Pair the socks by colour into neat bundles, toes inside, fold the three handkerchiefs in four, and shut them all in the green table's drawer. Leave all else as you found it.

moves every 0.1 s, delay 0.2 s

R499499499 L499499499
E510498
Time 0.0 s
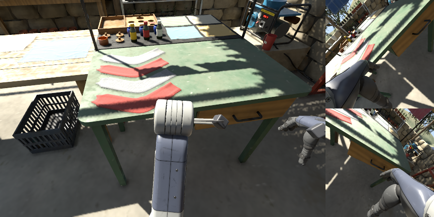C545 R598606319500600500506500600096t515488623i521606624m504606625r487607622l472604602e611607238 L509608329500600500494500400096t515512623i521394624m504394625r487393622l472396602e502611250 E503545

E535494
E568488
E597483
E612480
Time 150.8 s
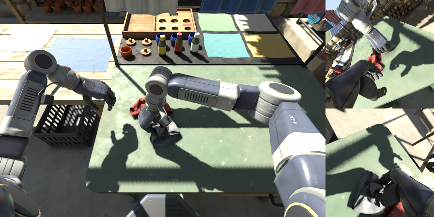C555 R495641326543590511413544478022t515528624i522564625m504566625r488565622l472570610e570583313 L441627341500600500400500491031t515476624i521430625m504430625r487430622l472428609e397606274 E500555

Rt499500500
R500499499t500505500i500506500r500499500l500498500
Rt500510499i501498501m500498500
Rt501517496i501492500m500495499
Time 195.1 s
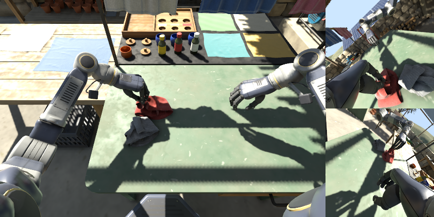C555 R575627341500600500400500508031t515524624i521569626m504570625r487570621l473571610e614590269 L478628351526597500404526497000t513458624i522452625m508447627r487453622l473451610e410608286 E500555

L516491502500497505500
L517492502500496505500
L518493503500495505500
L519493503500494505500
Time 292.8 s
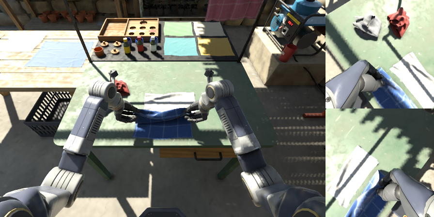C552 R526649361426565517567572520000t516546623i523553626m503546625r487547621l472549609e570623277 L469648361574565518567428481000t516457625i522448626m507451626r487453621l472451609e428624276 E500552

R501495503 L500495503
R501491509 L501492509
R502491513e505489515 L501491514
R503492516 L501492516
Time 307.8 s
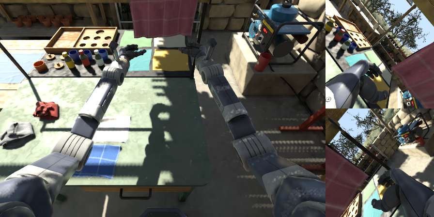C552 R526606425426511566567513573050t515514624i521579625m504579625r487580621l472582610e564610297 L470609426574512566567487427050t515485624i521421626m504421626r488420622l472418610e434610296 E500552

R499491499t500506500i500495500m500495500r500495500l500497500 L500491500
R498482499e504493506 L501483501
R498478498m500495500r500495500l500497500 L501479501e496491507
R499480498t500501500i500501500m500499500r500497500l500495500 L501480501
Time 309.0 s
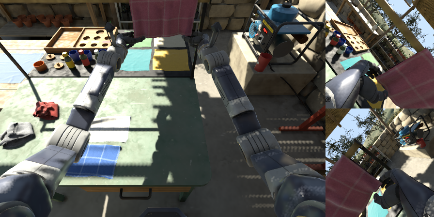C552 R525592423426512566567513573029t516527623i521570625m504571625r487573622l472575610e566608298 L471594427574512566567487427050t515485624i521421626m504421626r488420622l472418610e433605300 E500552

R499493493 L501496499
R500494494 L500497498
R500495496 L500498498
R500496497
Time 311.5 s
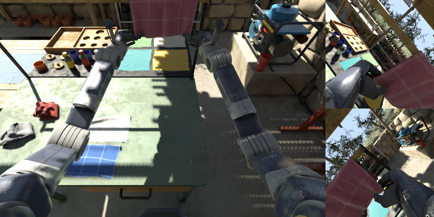C552 R525588420426512566567513573014t515531624i521561625m504558625r487559622l472560610e567609297 L471591427574512566567487427020t515472625i521438626m504436626r488436622l472427610e433605301 E500552

Rt500504500i500496500m500495500r500495500l500494499 Lt500495500i500507500m500506500r500506500l501506500
Rt500504500i500496500m500495500r500495500l500494500 Lt500495500i500507499m500506500r500506500l501506500
Rt499504500i500496500m500495500r500495500l500495500 Lt500495500i500508498m500506500r500506500l500506500
Rt499504500i500495500m500495500r500495500 Lt499495499m500506499r500506500l500506500
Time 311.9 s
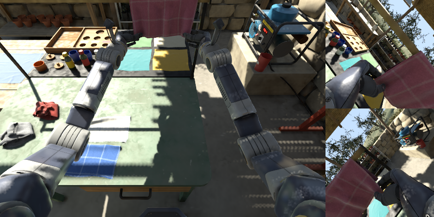C552 R525588420426512566567513573002t516536624i521555625m504551626r487552622l472552609e567609297 L471591427574512566567487427004t516465625i521448626m504445626r488444622l473435610e433605301 E500552

Rt500504500i500495500 Lt499494500m500506500r500506500l500506500
Rt500505500i500495499 Lm500505499r500506499l500506500
Rt500506500i500494499 Lt500496499i500501499m500502499l500507499
Rt500507499 Lt501483494i499510496m500505497l500509499
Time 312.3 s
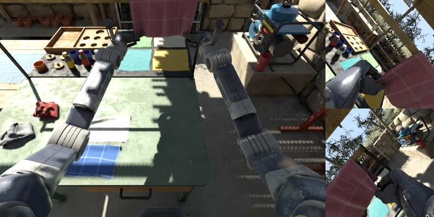C552 R525588420426512566567513573000t515538625i521552626m504548626r487547622l472549609e567609297 L471591427574512566567487427000t515464625i521450625m504450626r488450622l472441610e433605301 E500552

Rt501510497i499494498m500496498 Lt503471487i498517493m500509495
Rt502523490i498487495m501493496 Lt505462480i497522489m501512494
Rt504534482i497480491m501490494 Lm501510495
Rt505536480i498479490m501489493 Lm502507496
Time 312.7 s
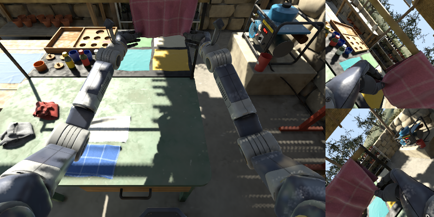C552 R525588420426512566567513573000t515540625i521551626m504547626r487547622l472549609e567609297 L471591427574512566567487427000t514461625i521451625m503454624r488453621l472451609e433605301 E500552

Rm501490494 Lt505464481
Rt504533482 Lm501507496
R500499498
hold
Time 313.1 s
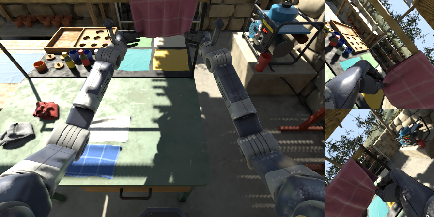C552 R525588420425512566567513573000t515543624i521552626m503545624r487547622l472549609e567609297 L471591427574512566567487427000t515460625i521450626m504455624r488453621l472451609e433605301 E500552

hold
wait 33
R500499494498500500500 L500499492499500500500
R500499489496500500500 L500498486496500500500
R500500486495500500500 L499497482495500500500
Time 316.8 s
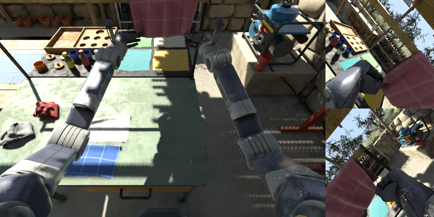C552 R525588419425512565567514573000t515543624i521553626m503544624r487547622l472549609e567609297 L471591426574513566567486427000t515460625i521450626m504455624r488453621l472451609e432606300 E500552

R500500485494500500500 L499497480495500500500
R500501483493500500500 L499498479494500500500e493505494
R500501482493500500500 L500498478493500500500
R500501481492500500500e506500497 L500498476492501500500
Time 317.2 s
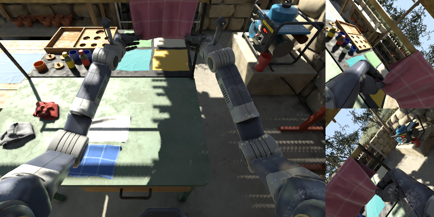C552 R525588414426517564567520572000t515543624i521553626m503544624r487547622l472549609e568610295 L470591419574517565568481429000t515460625i521450626m504455624r488453621l472451609e431608298 E500552

R500500479492500500500 L500498474492501500500
R500500476491499500500 L500498472491500500500
R501501475490499500500 L499498471491500500500
R501501474490500499500 L499499471491501500500
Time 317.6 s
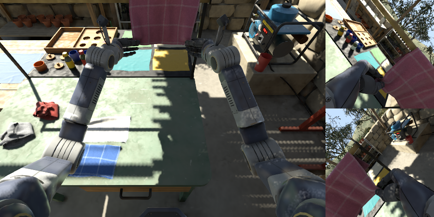C552 R525590404426526561567530568000t516543624i521553626m503544624r487547622l472549609e570612293 L470591407574526562568471432000t515460625i521450626m504455624r488453621l472451609e429612293 E500552

R500501473489500500500 L500499470490501500500
R500501471489500500500 L499500469489500500500e494500499
R500501470489499500500 L499500468488500500500e493499500
R500502469489499500500 L500500468489501500500e496499499
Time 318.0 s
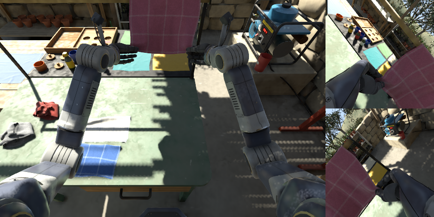C552 R526591392426536557567540562000t516544624i521553626m503543624r487547622l472549609e571613292 L470591394574535558568461437000t515460625i522450626m504455624r488453621l472451609e427613291 E500552

R500502469490500500500 L500501468490501500500e498500498
R500503468492500500500 L500502468491501500500e498502496
R500503469493499500500 L500502468493500500500e498504495
R500503470494499500500 L500502468494500500500
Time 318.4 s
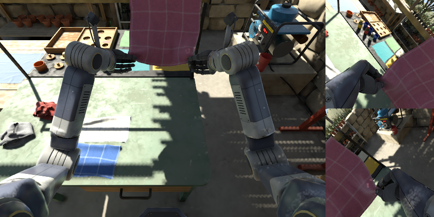C552 R526592378426544551567549556000t516544624i521553626m503543624r487547622l472549609e572614290 L469592380574543551567452444000t515460625i522450626m504455624r488453621l472451609e425614289 E500552

R500504470495500500500e503505492 L500503468494501500500
R500505470496500500500 L500504469495501500500
R500505471496500500500 L501505470496500500500
R500505472496499500500 L501505471496500500500
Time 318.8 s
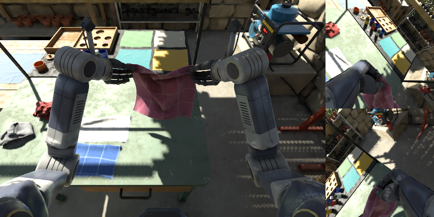C552 R526594366426547547567553552000t516544624i521553626m503543623r487547622l472549609e573616287 L469593367574547548567448448000t515460624i522449626m504455624r488453621l472451609e425616287 E500552

R500505473496499500500 L500505472496501500500
R500505475497500499500 L500506473497501500500
R500505476498500499500 L500506474497500500500
R500505477498500500500 L500506475
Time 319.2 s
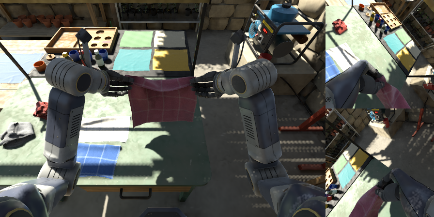C552 R526597353426550544567555549000t516544624i521553626m503543623r487547622l472549609e572621281 L469596353574550545567445451000t515460624i522449626m504455624r488453621l472451609e426621280 E500552

R500505478e500506488 L500506477498500500500e500507488
R500505480499500500500 L500505480e499506489
R500505482 L500504481
R500504484 L500504483
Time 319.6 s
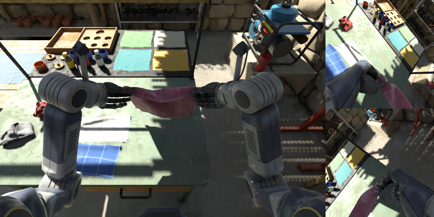C552 R526599345426551544567556548000t516544624i521553626m503543623r487547622l472549609e571623277 L469599345574551544567443452000t515460624i522449626m504455624r488453621l472451609e427624276 E500552

R500503486 L500504486
R500501492 L501502492
R500500497
L500500499
